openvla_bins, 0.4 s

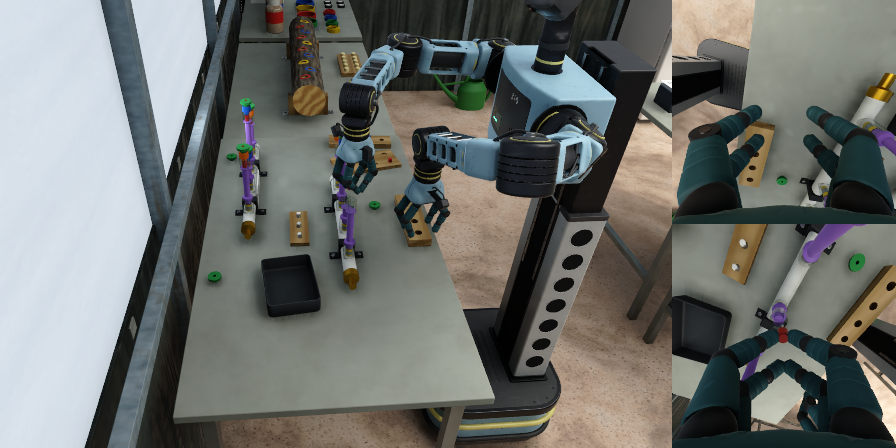R 45 -92 1294, -1 79 61, 82 -35 46, 6, tips 19 -12 130, 19 11 130, -19 6 128, -19 -5 128. L 198 3 1276, -2 80 60, -94 19 -28, 46, tips 18 31 131, 19 -31 131, -19 -31 131, -19 31 131. Base. Camera 904, 2 -79 -61

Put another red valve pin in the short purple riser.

126 133 131 128 128 128 1 128 128 128 128 128 128 128 128 128 128 128 128 131 133 133 128 128 128 104 128 128 128 128 128 128 128 128 128 128 128 128 128 128 128
